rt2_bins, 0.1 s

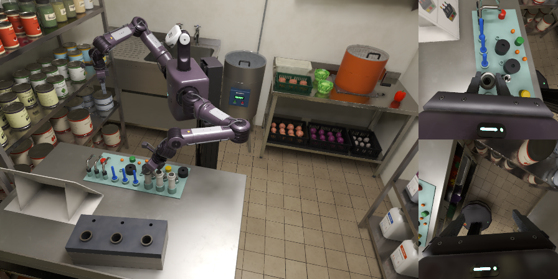R 484 -242 275, 0 0 -100, 0 -100 0, 110. L 348 374 133, 43 -38 -82, -66 -75 0, 32. Base. Camera 434 1352 1109, -30 -72 -63, -94 34 6

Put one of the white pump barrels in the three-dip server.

0 128 128 128 128 128 128 0 128 128 138 128 128 128 190 128 128 128
